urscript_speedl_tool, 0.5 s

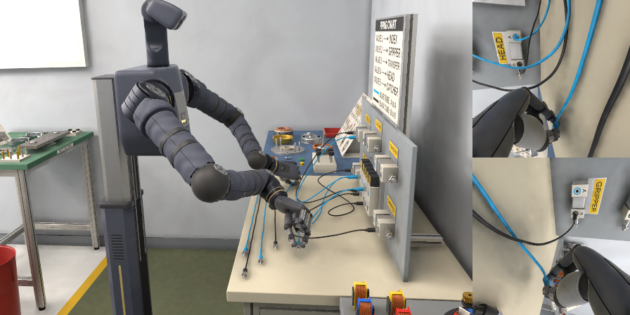R 154 559 1173, -10 65 -76, 98 -7 -19, 0, tips 13 37 125, 16 59 126, 7 45 64, -10 42 58, -22 41 52. L 211 588 1787, 24 64 73, -96 7 25, 0, tips 13 -36 124, 18 -57 127, 7 -44 69, -10 -40 61, -21 -39 55. Base. Camera 604, -1 26 97, 100 3 0

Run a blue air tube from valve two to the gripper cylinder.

speedl(in_tool([0.000, 0.000, 0.000, 0.00, 0.00, 0.00]), a=5) # right
rq_move(255) # right
set_thumb([0.000, 0.000, 0.000]) # right
set_index([0.000, 0.000, 0.000]) # right
set_middle([0.000, 0.000, 0.000]) # right
set_ring([0.000, 0.000, 0.000]) # right
set_little([0.000, 0.000, 0.000]) # right
speedl(in_tool([-0.031, -0.005, -0.041, 0.01, 0.00, 0.00]), a=5) # left
rq_move(255) # left
set_thumb([0.002, 0.014, 0.004]) # left
set_index([-0.004, -0.020, 0.009]) # left
set_middle([0.000, 0.000, -0.008]) # left
set_ring([0.000, -0.001, -0.006]) # left
set_little([-0.001, -0.002, -0.005]) # left
set_base([0.000, 0.000, 0.000])
